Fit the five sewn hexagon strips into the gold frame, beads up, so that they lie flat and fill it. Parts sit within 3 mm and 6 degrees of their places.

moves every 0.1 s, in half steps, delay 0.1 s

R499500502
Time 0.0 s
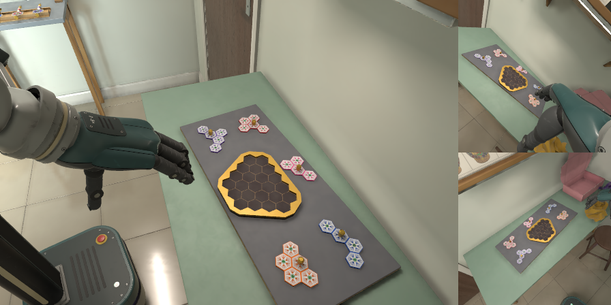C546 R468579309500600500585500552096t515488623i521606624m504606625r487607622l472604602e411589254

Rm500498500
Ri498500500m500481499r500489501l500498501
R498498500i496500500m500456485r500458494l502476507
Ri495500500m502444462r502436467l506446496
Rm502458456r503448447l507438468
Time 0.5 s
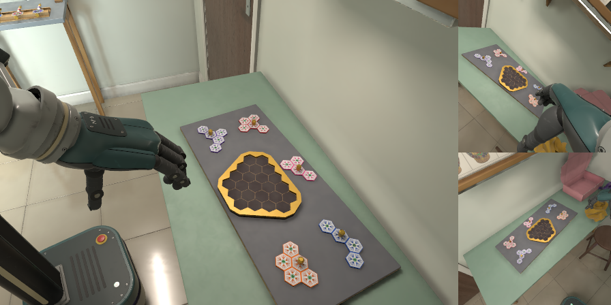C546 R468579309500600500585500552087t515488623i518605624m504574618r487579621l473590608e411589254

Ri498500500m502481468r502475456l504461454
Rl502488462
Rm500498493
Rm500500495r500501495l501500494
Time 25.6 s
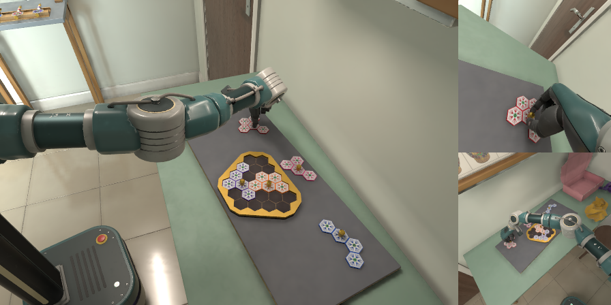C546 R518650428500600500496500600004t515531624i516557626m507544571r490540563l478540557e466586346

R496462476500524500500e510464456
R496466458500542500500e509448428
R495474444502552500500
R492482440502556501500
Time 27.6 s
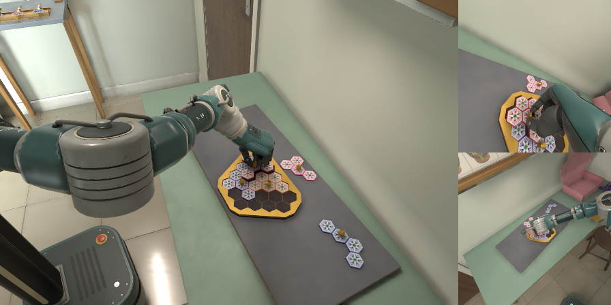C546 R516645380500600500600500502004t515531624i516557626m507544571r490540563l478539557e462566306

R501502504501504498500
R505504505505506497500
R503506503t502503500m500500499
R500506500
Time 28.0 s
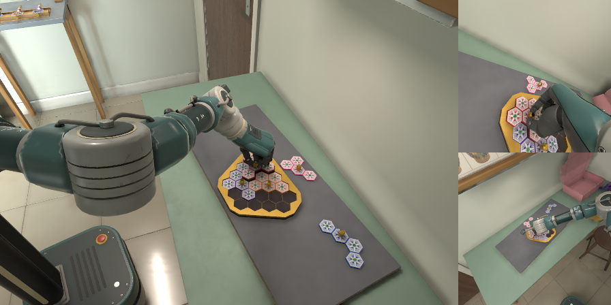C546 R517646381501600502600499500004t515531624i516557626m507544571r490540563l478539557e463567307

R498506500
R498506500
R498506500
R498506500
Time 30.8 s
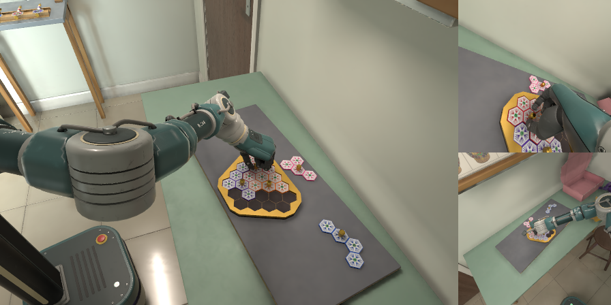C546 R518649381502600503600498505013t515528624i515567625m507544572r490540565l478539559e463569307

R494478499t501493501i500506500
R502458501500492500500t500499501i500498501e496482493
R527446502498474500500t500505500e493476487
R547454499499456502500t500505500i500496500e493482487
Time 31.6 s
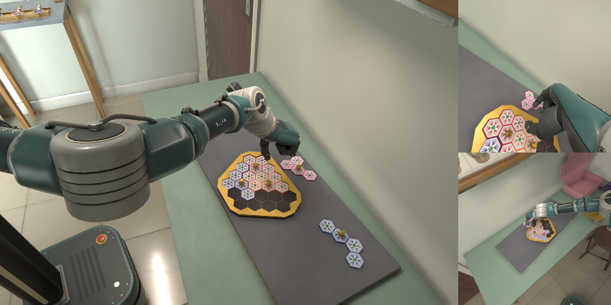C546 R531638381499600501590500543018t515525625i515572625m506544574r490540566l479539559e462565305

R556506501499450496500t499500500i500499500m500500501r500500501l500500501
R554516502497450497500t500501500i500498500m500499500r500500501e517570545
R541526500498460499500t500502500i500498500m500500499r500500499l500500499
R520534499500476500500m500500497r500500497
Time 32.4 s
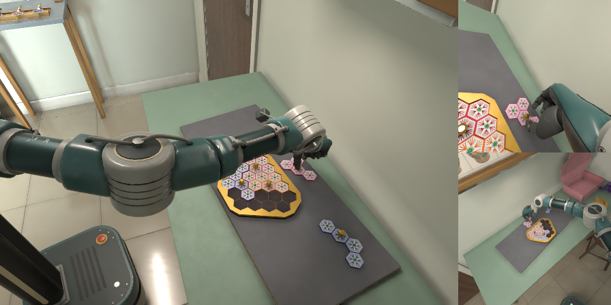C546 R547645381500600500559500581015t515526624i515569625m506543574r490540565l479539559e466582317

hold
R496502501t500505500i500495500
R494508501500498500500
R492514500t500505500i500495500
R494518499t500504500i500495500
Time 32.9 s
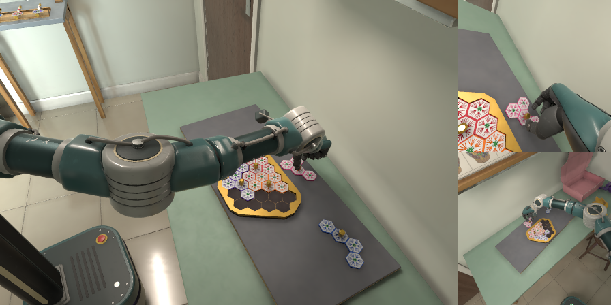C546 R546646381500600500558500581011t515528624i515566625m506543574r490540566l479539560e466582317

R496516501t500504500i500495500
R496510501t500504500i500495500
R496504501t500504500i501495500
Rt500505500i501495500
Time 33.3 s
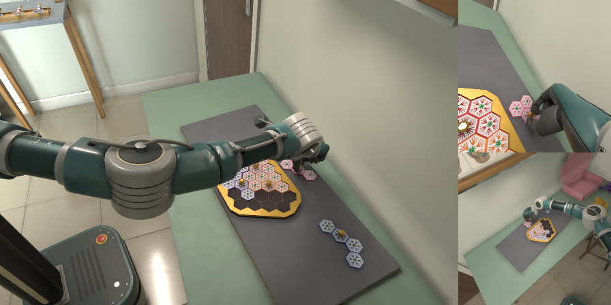C546 R546650381500600500558500581004t515533624i516560626m506543574r490540566l479539560e466584317

R496500501t500503499i500497499m500500499l500500499
Rm500500498r500500498l500500498
Rm500500497
R496490499500504500500r500500498l501500498
R493472496500512500500
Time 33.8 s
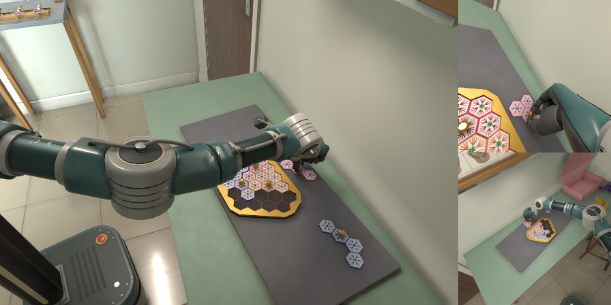C546 R546650381500600500558500581003t515534624i516559626m506544573r490540564l478539558e466584317

R489462490500528498500
R483466488500546500500
R480476484500558500500
R482482484500562500500m500500499r500501499
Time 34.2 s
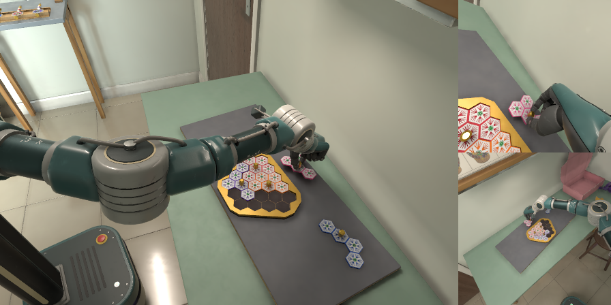C546 R544644379500600500574500568003t515534624i516559626m506544572r490540564l479539557e465578311

R482488484500562500500
R481490482500562500500
R481490482500562500500
R481492482500564500500
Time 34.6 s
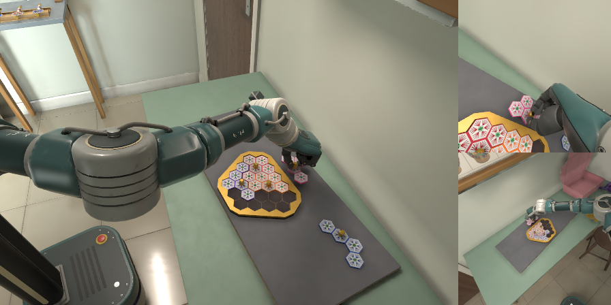C546 R541641375500600500596500528003t515534624i516559626m506544571r490541563l479539557e463570308

R482494484500564502500
R482494484500562502500
R482494484500562500500
R481494482498562500500e508494535
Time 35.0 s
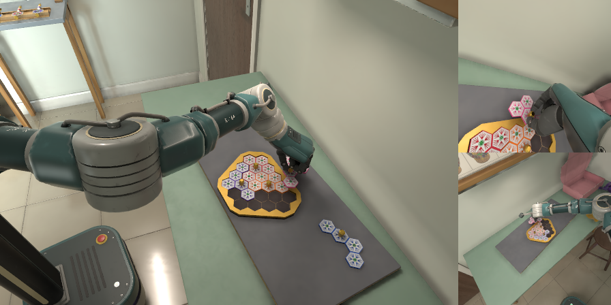C546 R538640371500600501598500481003t515534624i516559626m506544571r490541563l479539557e464569311

R481496482499562502500e510496541
R482496484500562502500e507498537
R482498484500562500500
R481498482498562500500
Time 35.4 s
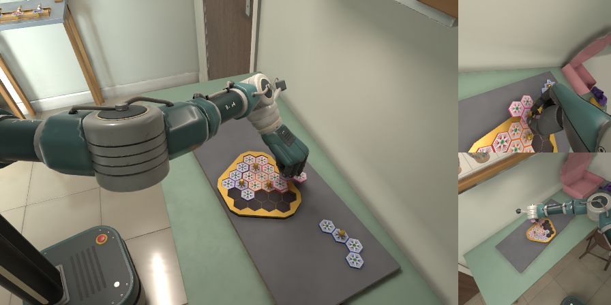C546 R534639367500600501579500439003t515534624i516559626m506544571r490541563l479539557e465567317

R479500482499562502500
R480498484500562502500
R481498482500562500500
R481500482500562500500e504512536
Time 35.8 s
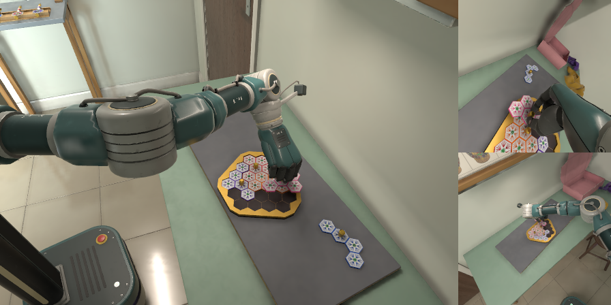C546 R531639363500600500543500410003t515534624i516559626m506544571r490541563l479539557e467570324

R481502482500560500500e504510536
R484506483498556500500
R487516487499542502500
R492528494
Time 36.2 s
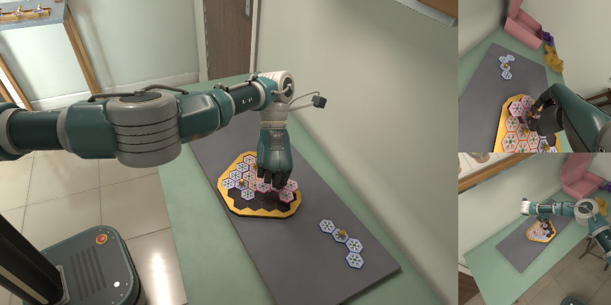C546 R527640359500600500499500400003t515534624i516559626m506544571r490541563l479539557e467572330

R496526499500504500500
R496512501
hold
hold
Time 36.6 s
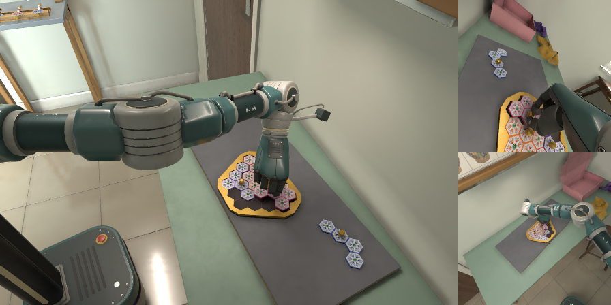C546 R527645358500600500490500401003t515534624i516559626m506544571r490541563l479539557e468576332

hold
R500500500499498496500
R502504500497496495500
R500506500
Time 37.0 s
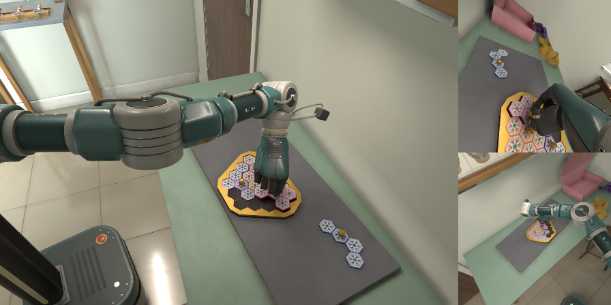C546 R527645358501600499491499400003t515534624i516559626m506544571r490541563l479539557e468576332

R498506500
R498506499
R498506499
R498506500
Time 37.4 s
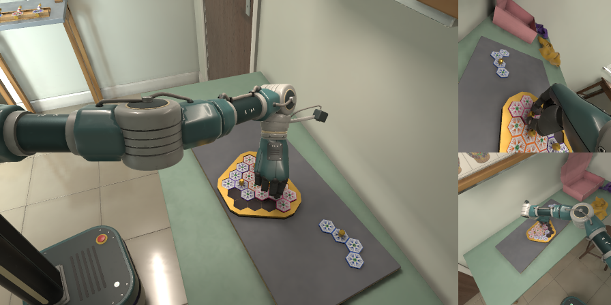C546 R527647358502600498492499400003t515534624i516559626m506544571r490541563l479539557e468576332

R496504501500502500500
R496502501
hold
hold
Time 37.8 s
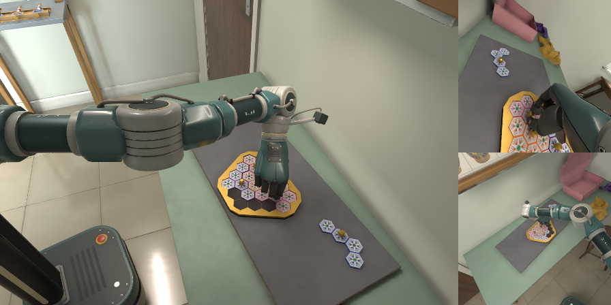C546 R528648358502600498491499400003t515534624i516559626m506544571r490541563l479539557e468577333

hold
Rt500501500i500499500
R498500500t500499500i500499500
Ri500501500
Rt500498500i500502500
Rt500498500i500503500
Rt500497500i499504500
Ri499504500m500500501r500500501l500500501
Rm500500502r500500502l500500502
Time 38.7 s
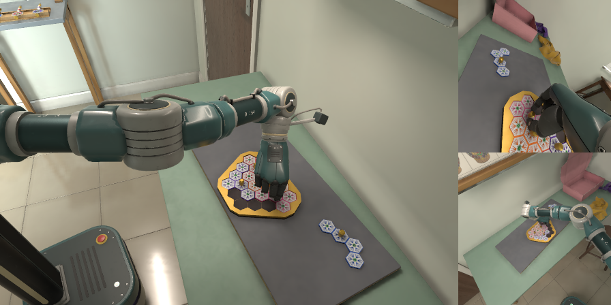C546 R528649358502600498491499400008t515530624i515562626m506544571r490541563l479539557e468578333

Rt500498500i500503500
R496496499t500496500i500504500m500500502r500500502
R496490499l500500501
R498474500i500503500
R501462498500492500500
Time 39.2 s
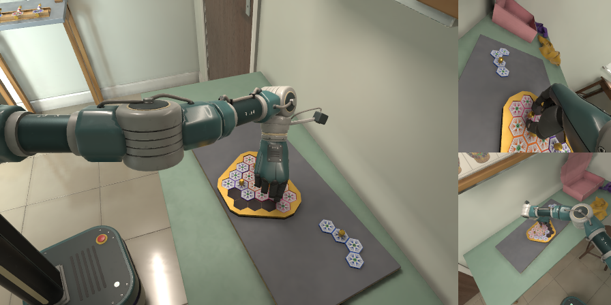C546 R528648358502600498491499400014t515527624i515567626m506544574r490541565l479539559e468577333

R515466486500470500500
R529476475500448500500
R536484471500440502500e495480454
R536490471500438502500e492480450
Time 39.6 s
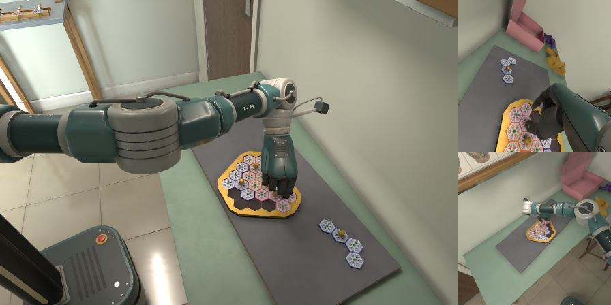C546 R531641355502600499512499401015t515526624i515568626m506544574r490541566l479539559e467573327

R534492471500438500500
R534494471500440500500
R534496471502440500500
R537498473502438500500
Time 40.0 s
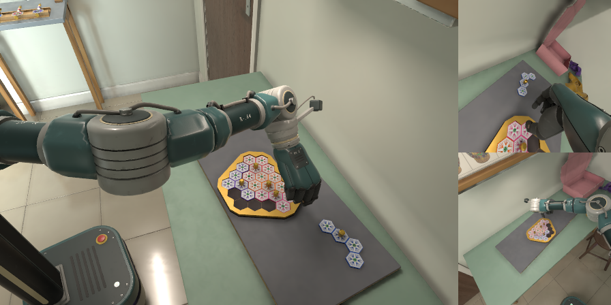C546 R540640348501600500555499417015t515526624i515568626m506544574r490541566l479539559e465569315

R537496473500438500500e484500452
R534496471500440498500e485500456
R534498471501440498500
R536500471502438500500
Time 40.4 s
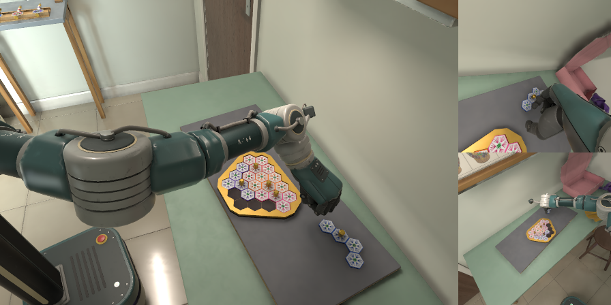C546 R548639342500600500587500450015t515526624i515568626m506544574r490541566l479539559e462569304

R536502471500438500500
R536504471500440500500
R535504473500442500500
R533506474501448498500
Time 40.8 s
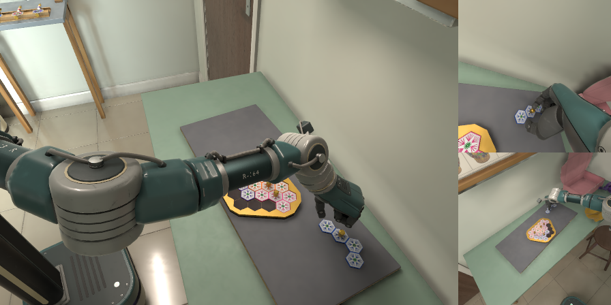C546 R557640336499600500600501495015t515526624i515568626m506544574r490541566l479539559e460573298

R524514480501458498500
R515520484500472498500
R505512495500486498500
R498502499
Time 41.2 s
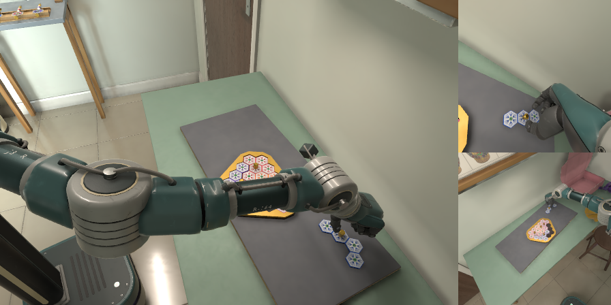C546 R563644331500600500597500526015t515526624i515568626m506544574r490541566l479539559e461580301

hold
hold
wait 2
R495498503
R495496503
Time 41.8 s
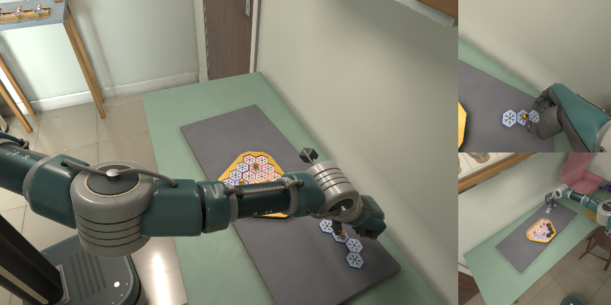C546 R563644331500600500596500528015t515526624i515568626m506544574r490541566l479539559e461580301

hold
hold
hold
R492508502500498500500t501506500i500494500
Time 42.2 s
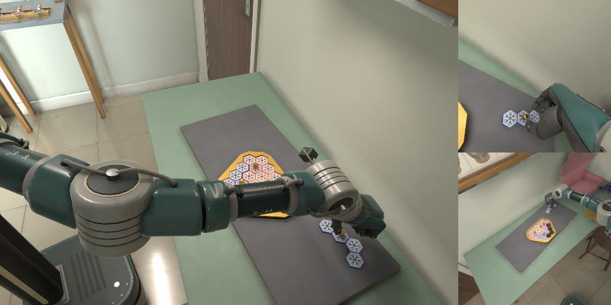C546 R563644331500600500596500528015t515526624i515568626m506544574r490541566l479539559e461580301

R491518504502496500500
R491522504t500506500i500494500
R494520501t500504500i501494500
R496512501t500504500i501494500
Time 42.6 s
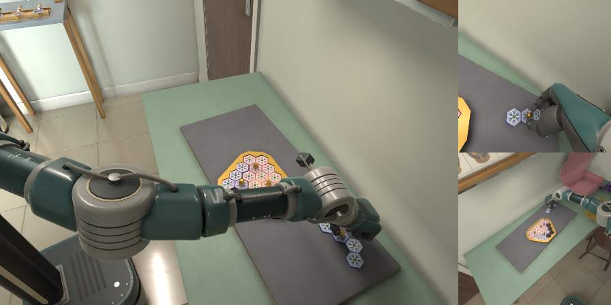C546 R562648332500600501596500530006t515532624i516562626m506544574r490541566l479539559e461582301

R496506501t500504500i501494500
Rt500501499i500498499
Rt500503499i500496499m500500499r500500499l500500499
Ri500496498m500500498r500500498l500500498
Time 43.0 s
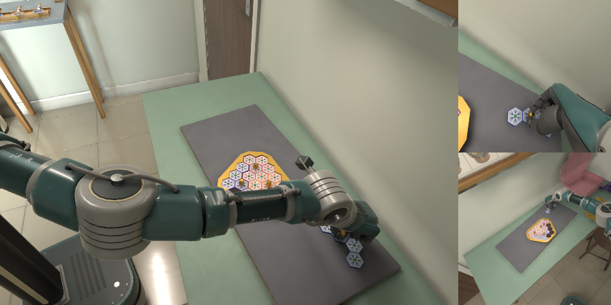C546 R562650332500600501596499530003t515533624i516559626m506544574r490541566l479539559e461583302

Rm500500497
R494496501r500500498l501500498
R488480503500508500500e501482494
R481464507500520500500
R472462511500534500500
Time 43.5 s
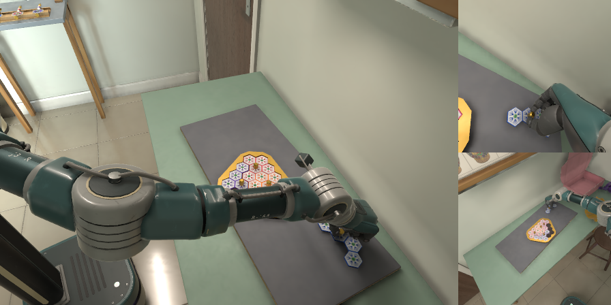C546 R561648332500600501597500525003t515533624i516558625m506544571r490541563l479539557e461581301

R463474517500546502500
R457482518500554502500
R456486521500560500500
R453488519500564500500
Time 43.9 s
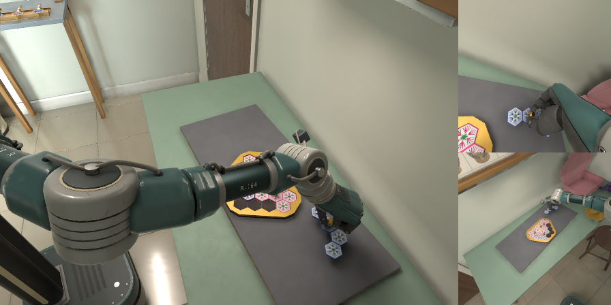C546 R554642335500600501599500490003t515533624i516558625m506544571r490541563l479539557e459573296

R453488519500564500500
R453490519499564502500e514486534
R454494521499564502500e517484543
R454496521499564502500
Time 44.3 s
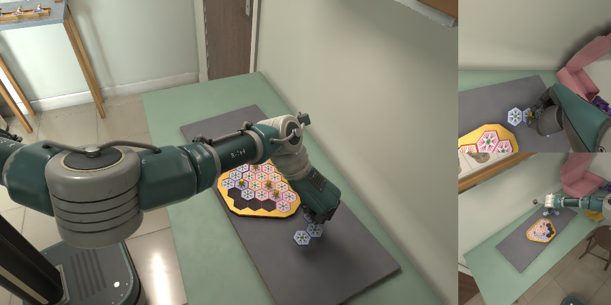C546 R545640339501600501584500445003t515533624i516558625m506544571r490541563l479539557e460569299

R453496519500564502500
R453496519500564502500
R451496520500564502500
R452496522500564502500e514502550
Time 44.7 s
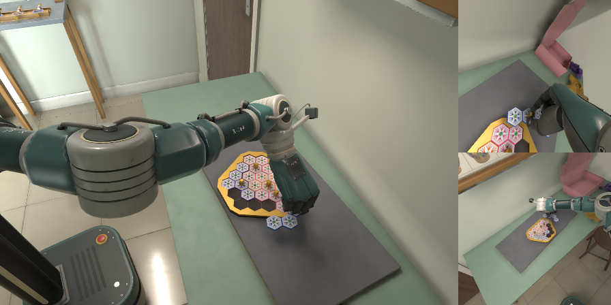C546 R535640343501600500549500413003t515533624i516558625m506544571r490541563l479539557e463568308

R452498522500564502500
R454498521500564502500
R451500520501564504500
R451500520501564504500
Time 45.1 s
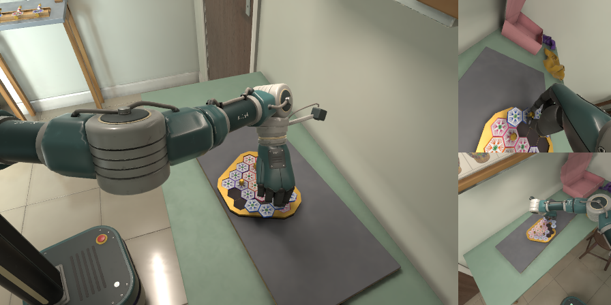C546 R526639347501600500503500400003t515533624i516558625m506544571r490541563l479539557e465569316

R452500522500564502500
R454504521500564502500e505514528
R455510519500560502500e504504526
R466518514502542501500e502502516
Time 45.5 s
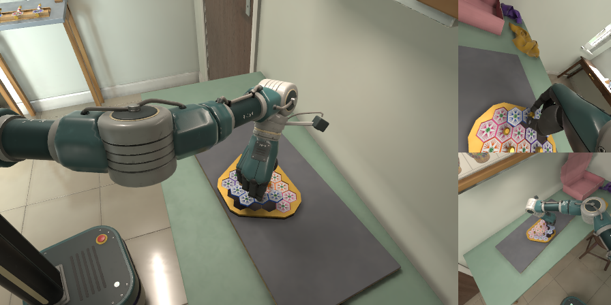C546 R516640351501600499457500410003t515533624i516558625m506544571r490541563l479539557e467572322

R483528506502518501500
R494526501
hold
R496500501500500500500
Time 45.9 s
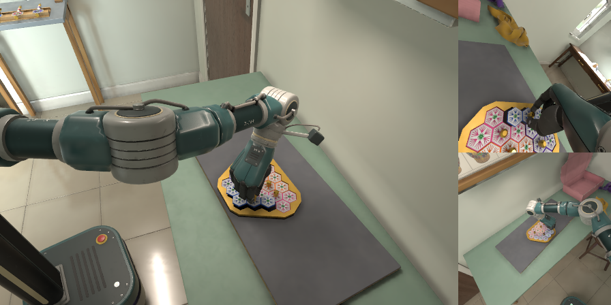C546 R513645352500600500446500416003t515533624i516558625m506544571r490541563l479539557e467573324

R496498501
hold
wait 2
R500500500
hold
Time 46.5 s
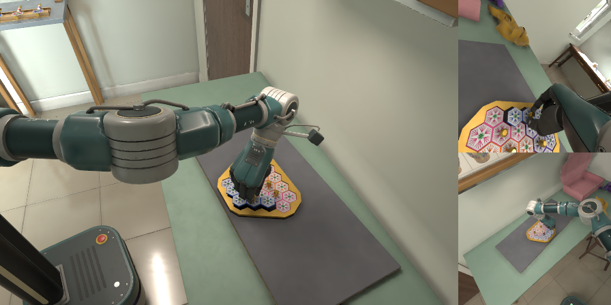C546 R513645352500600500445500416003t515533624i516558625m506544571r490541563l479539557e467573324

hold
hold
R499500494506502501500
R502502491511502502500
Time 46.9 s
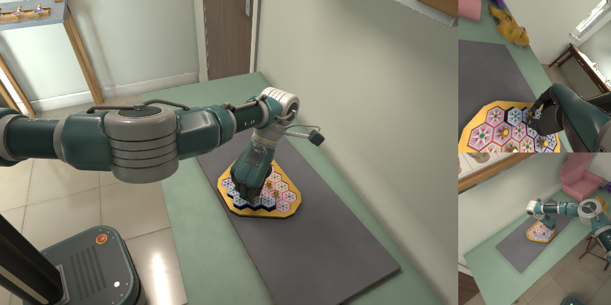C546 R514645352500600500445500416003t515533624i516558625m506544571r490541563l479539557e467574324

R500504492509500502500
R498506499
R496506501
R496506501
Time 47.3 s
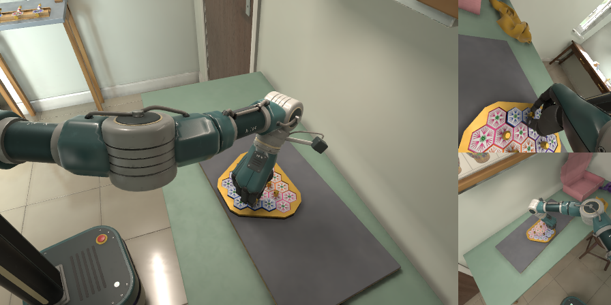C546 R514647351498600506445504417003t515533624i516558625m506544571r490541563l479539557e467574322

R498504500
R498504499
hold
hold
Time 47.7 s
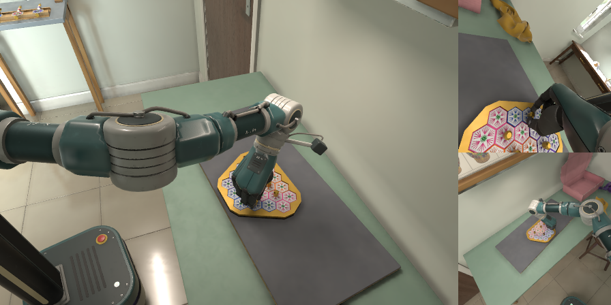C546 R514648351498600506445504417003t515533624i516558625m506544571r490541563l479539557e467575322

hold
R496500501t500502500i500499500
R496502501t501500500i500499500
Rt500499500i500501500
Rt500498500i500502500
Rt500498500i500503500
Rt500497500i500503500
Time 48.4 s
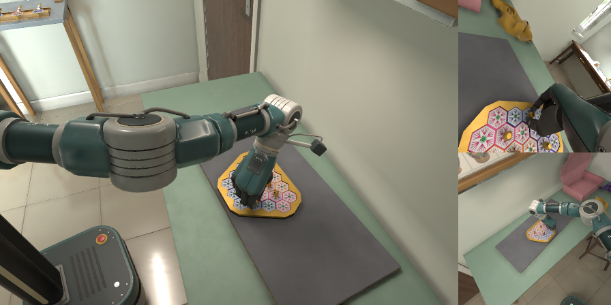C546 R514648351499600506445504417006t515531625i516560626m506544571r490541563l479539557e467575322

Ri499504500m500500501r500500501l500500501
Ri499504500m500500502r500500502l500500502
R498496500t500494500i499509500
R498492500t500488500i500514500m500500502r500500502l500500502
R496486501t500484500i500517500
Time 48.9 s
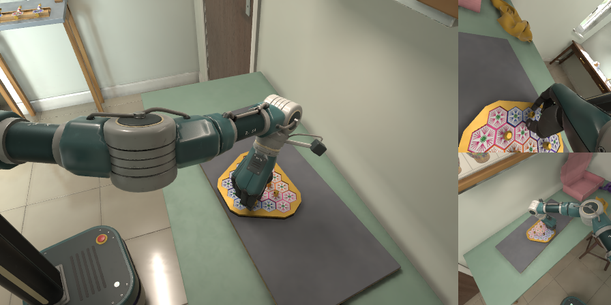C546 R514648351498600506445504417012t515528625i515565625m506544573r490541564l479539558e467575322

R496476501t500487500i500513500
R498464500500502500500
R496452499500498500500
R491440498498484500500
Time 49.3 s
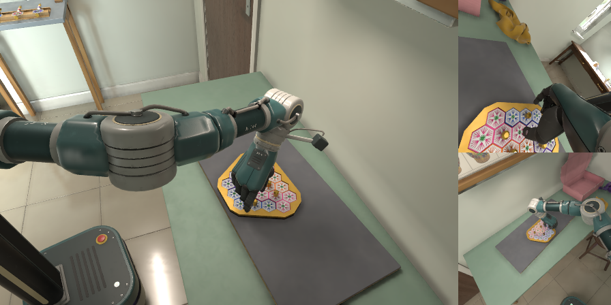C546 R514644351499600506445504417036t515512625i515582626m506544574r490541566l479539560e467573321

R487432497498474499500e493460481
R483432496496468499500e491456480
R482438494496464499500e489454480
R482448494496464499500e487456480
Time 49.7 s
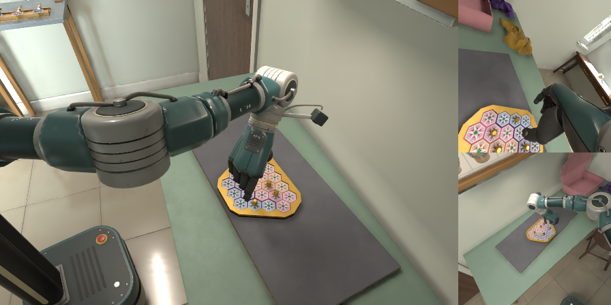C546 R512630350498600504460503409037t515511625i515582625m506544574r490541566l479539560e465565316

R484458494495466497500e489468480
R485470495497468497500e491480478
R487480497498474499500e491486481
hold
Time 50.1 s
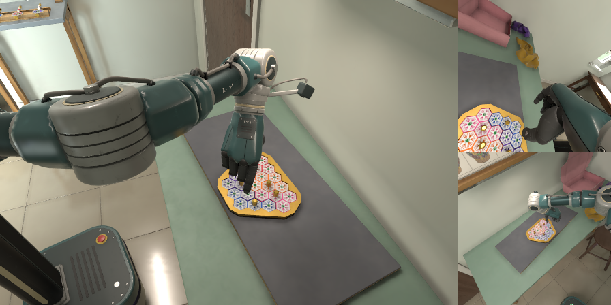C546 R509621349500600501485501401037t515511625i515582625m506544574r490541566l479539560e462557311

hold
R499500502500500500500
R496498501
hold
